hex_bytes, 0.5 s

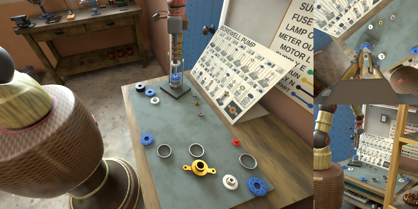R 61 353 629, 0 100 0, -28 0 -96, 16. Base. Camera 555, -5 72 69, 100 8 0

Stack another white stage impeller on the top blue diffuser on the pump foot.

8007FF864800800800E8D800800800
